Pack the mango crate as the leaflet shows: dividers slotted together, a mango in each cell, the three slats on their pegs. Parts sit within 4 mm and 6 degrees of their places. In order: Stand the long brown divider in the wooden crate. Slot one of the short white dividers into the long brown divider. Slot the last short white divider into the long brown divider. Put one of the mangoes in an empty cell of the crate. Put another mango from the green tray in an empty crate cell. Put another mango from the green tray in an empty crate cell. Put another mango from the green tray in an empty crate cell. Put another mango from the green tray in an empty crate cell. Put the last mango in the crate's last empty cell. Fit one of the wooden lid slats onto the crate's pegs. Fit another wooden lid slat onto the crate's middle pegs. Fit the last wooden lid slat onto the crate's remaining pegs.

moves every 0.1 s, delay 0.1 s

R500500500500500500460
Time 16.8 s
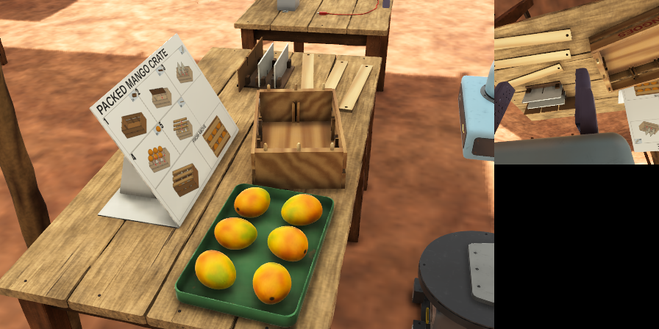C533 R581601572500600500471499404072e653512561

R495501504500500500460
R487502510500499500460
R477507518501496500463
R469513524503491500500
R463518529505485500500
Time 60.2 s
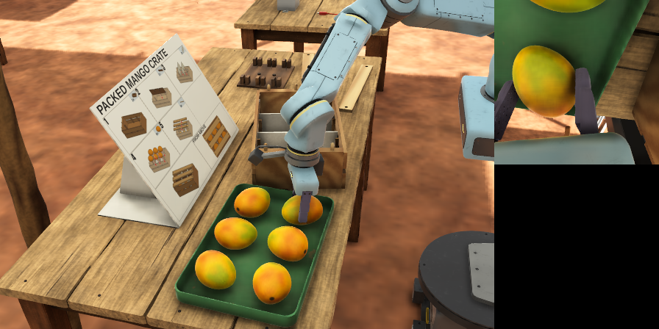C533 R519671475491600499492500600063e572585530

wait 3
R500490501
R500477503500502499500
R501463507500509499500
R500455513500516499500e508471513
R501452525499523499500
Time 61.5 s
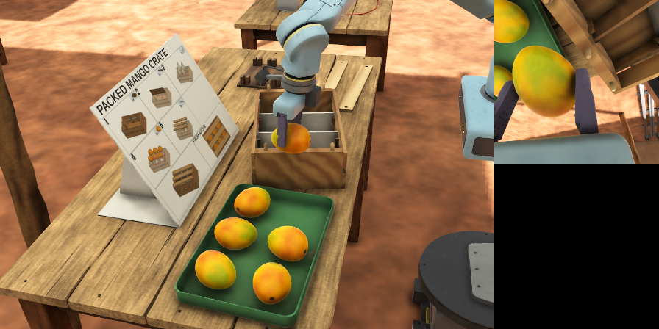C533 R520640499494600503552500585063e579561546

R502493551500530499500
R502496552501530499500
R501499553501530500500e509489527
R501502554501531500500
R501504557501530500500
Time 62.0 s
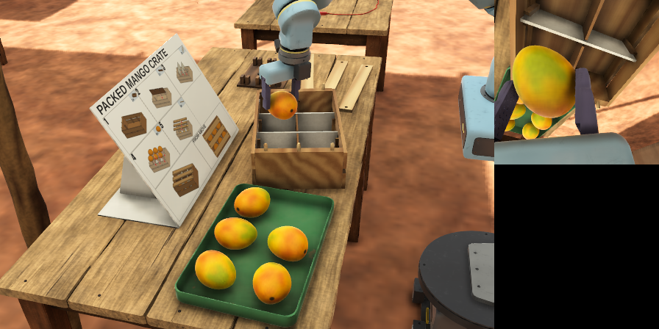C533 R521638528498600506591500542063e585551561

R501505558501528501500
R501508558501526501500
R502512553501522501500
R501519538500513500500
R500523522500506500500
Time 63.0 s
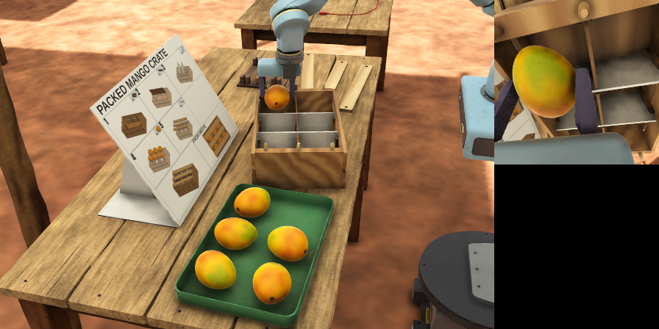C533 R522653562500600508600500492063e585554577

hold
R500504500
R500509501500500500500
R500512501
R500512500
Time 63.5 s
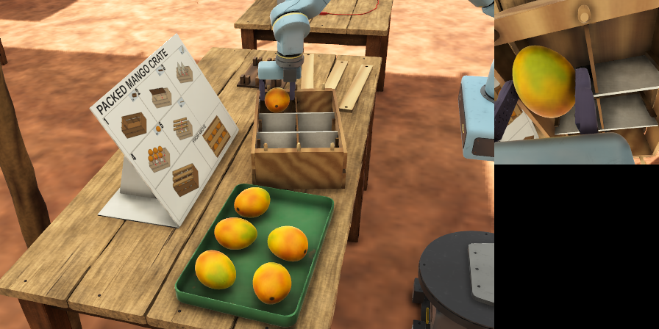C533 R522655562500600508600500492063e585555577

R501510500
R502507500
R502506500
R501506500
R499505500
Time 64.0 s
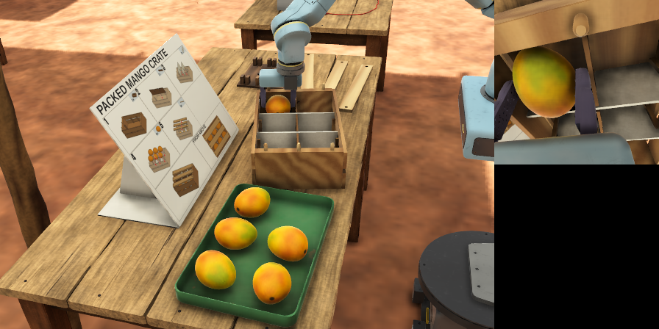C533 R523660562501600508600500492063e583557577

R498504500
R498503500
R498502500
R499503500
R499505500
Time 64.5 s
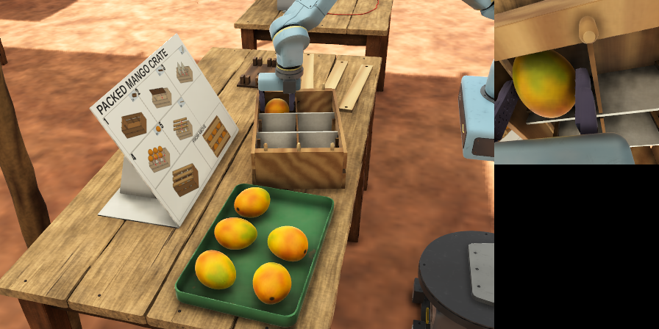C533 R522662562500600508600500492063e582559577

R500508500
R501509500
R501510500
R500509500
R500508500
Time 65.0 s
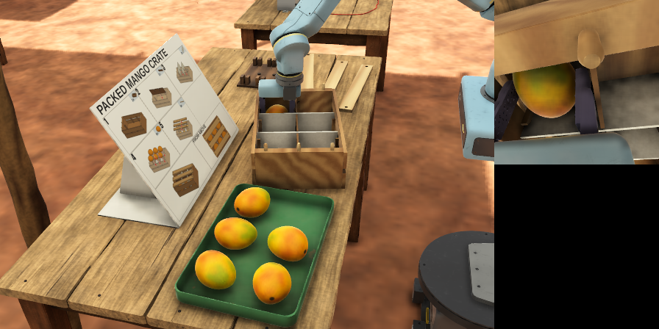C533 R522667562500600508600500492063e580562577

R500507500
hold
hold
hold
R501500499500500500504
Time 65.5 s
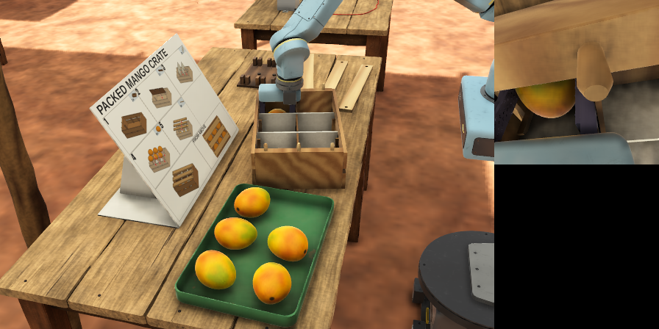C533 R522670563500600508600500492063e579563577

R502500499
hold
hold
hold
hold
R500493500
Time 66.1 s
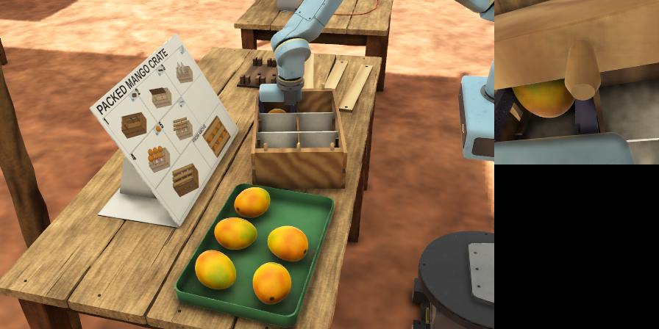C533 R523670562500600508600500492067e579563576

R500485500
R500474500
R499468500
R492464498500499500500
R482464495499497500500
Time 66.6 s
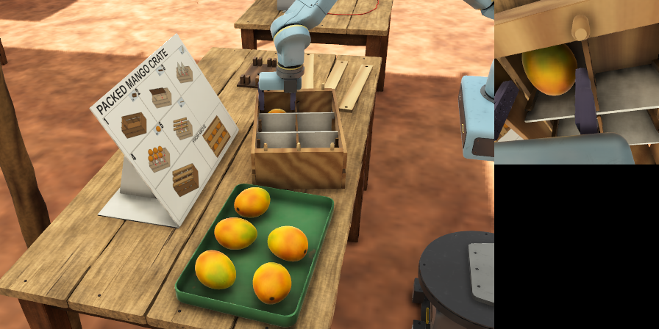C533 R522660562500600508600500492067e583557577

R468470491498493500500
R461477490498490499500
R466484490499491499500
R476489493499495500500
R488494497
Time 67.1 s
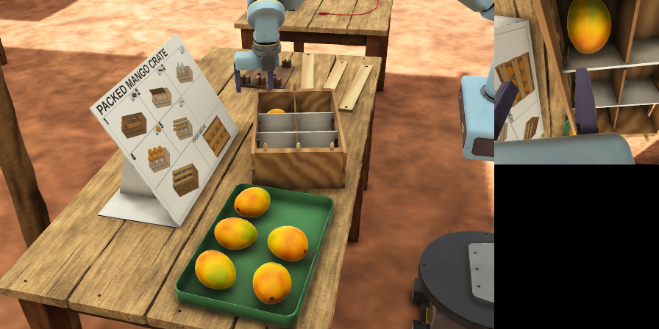C533 R507645558501600506600499505067e580561573

hold
hold
hold
B500500501
B500500507
B500500518
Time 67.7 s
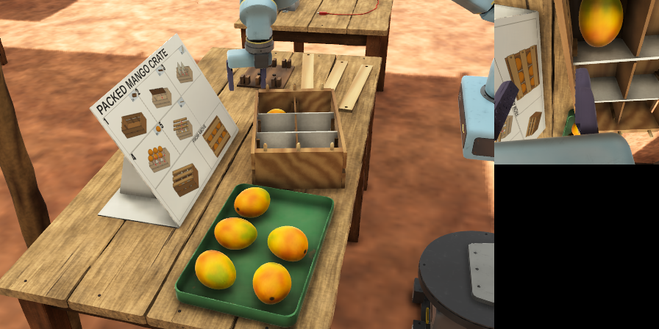C533 R504643557500600505600499507067e578563572

B500500531
B500500543
B500500554
B500500563
B500500569
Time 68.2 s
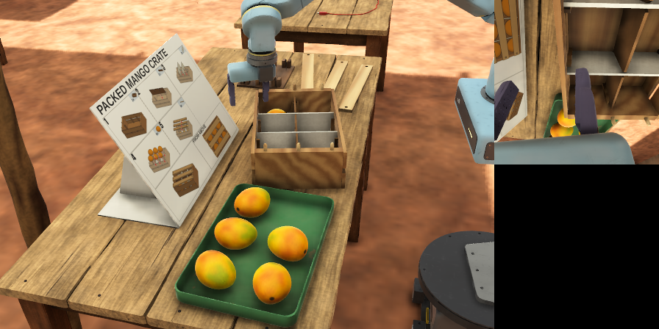C533 R505643534500600505598499520067e577563558

B500500572
B500500575
B500500574
B500500570
B500500564
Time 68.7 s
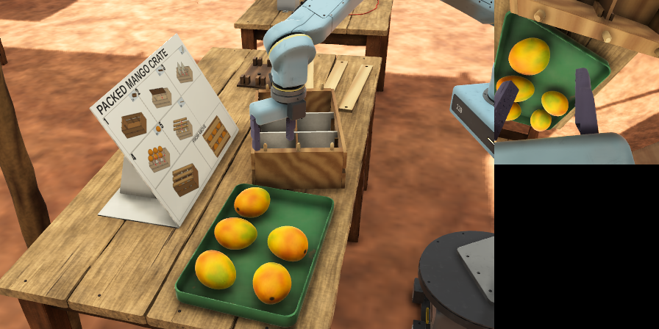C533 R517643486498600505589499546067e579563529

B500500557
B500500547
B500500536
B500500524
B500500511
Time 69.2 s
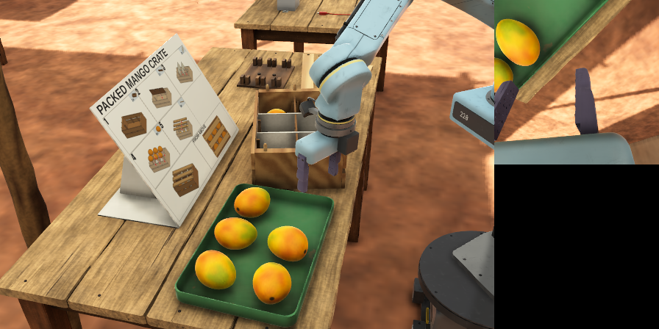C533 R534643455497600505578499563067e586563510

hold
hold
hold
hold
R491499501500499500500
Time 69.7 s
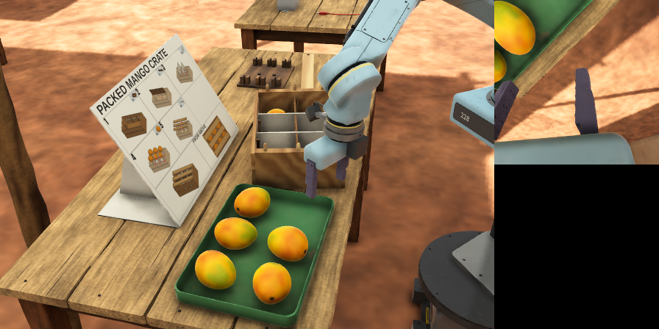C533 R536643452497600504577499564067e587563508

R480499502500498500500
R468508504499495499500
R461518504499493499500
R459524504499493499500
R464525503499493499500
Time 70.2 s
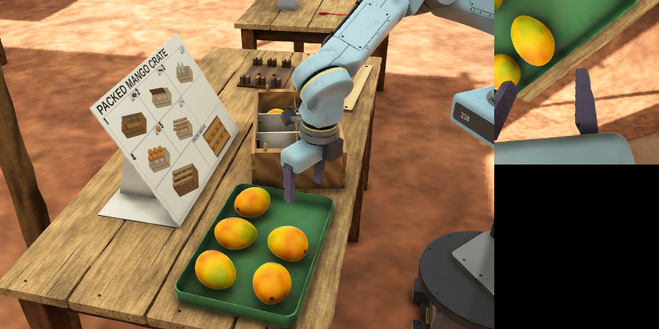C533 R523646454498600503572499569067e582574506

R476522503500495500500
R486519502
R494510500
R498504500
hold
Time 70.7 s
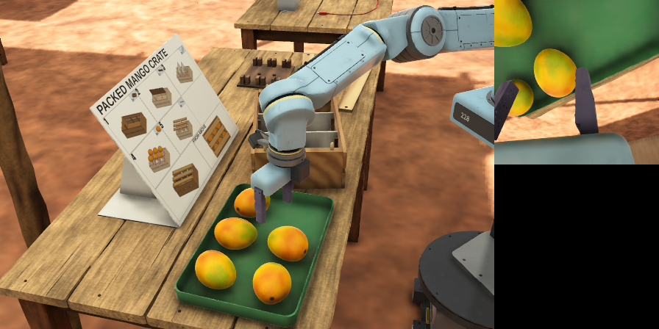C533 R512657455498600503567499575067e578594501

hold
R506507493499500500505
R512515487
R514523485500501500500
R512527487
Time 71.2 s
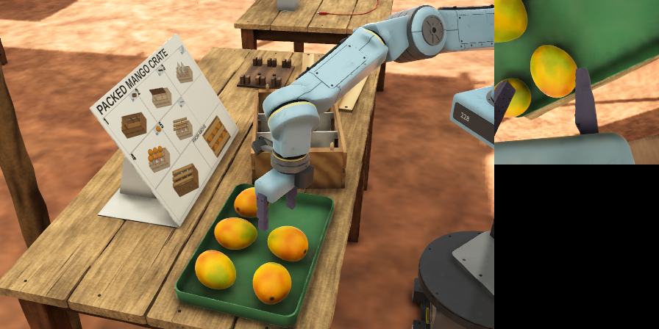C533 R514660452498600502567500574072e578594501

R507525492
R503518496
R500509498
R498503498
hold
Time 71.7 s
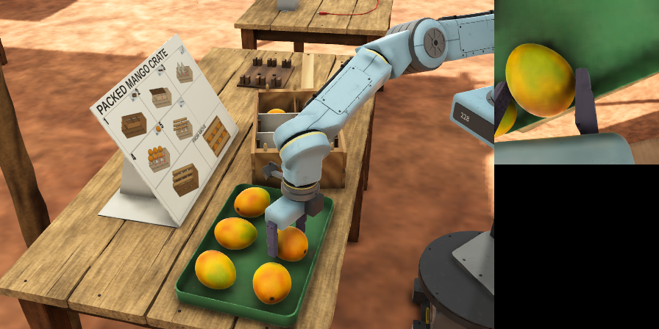C533 R518671448498600502567499574072e579599498

hold
hold
R500500500500500500491
hold
hold
hold
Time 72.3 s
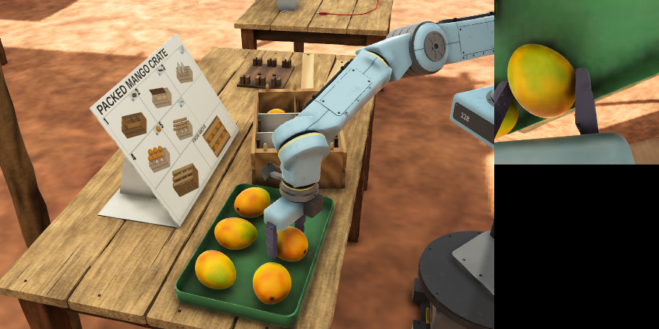C533 R517671448498600502567500574066e579600498

R500500500500500500496
hold
hold
R500500500500500500496
R500500500500500500509
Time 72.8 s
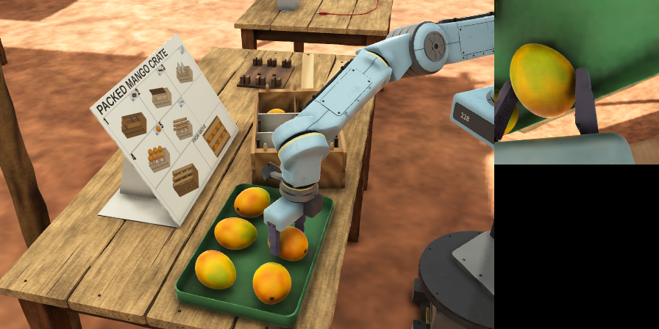C533 R517671448498600502567500574063e579600498

R500500500500500500490
hold
hold
R500500500500500500509
hold
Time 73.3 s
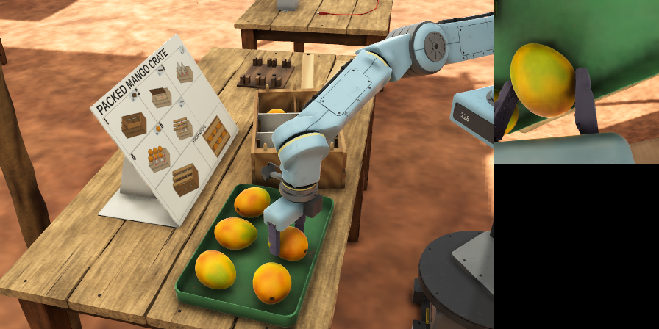C533 R517671448498600502567500574062e579600498

hold
hold
hold
hold
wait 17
R500500500500500500506
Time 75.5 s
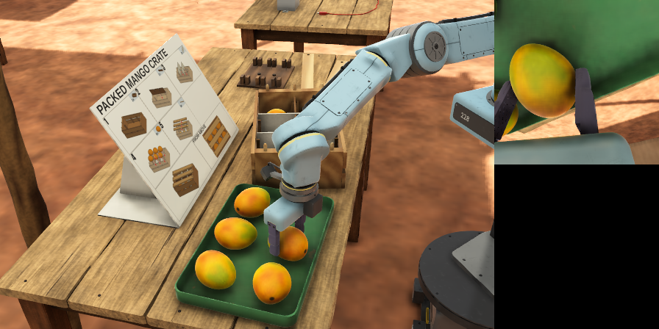C533 R517671448498600502567499574064e579600498

hold
hold
hold
hold
hold
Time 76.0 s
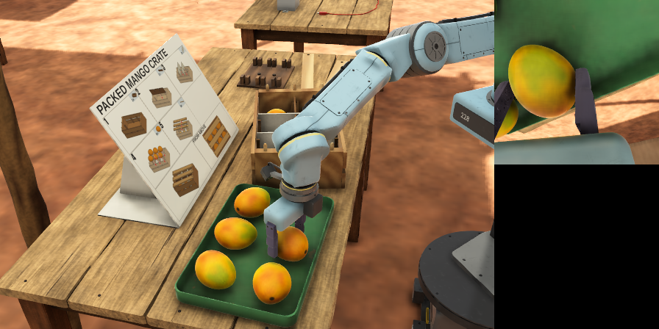C533 R517671448498600502567499574070e579600498

R500500500500500500493
hold
hold
R500500500500500500496
hold
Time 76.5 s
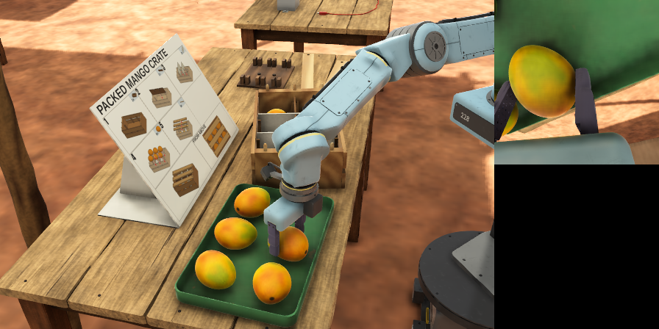C533 R517671448498600502567499574064e579600498

hold
R500500500500500500496
R500500500500500500509
R500500500500500500490
hold
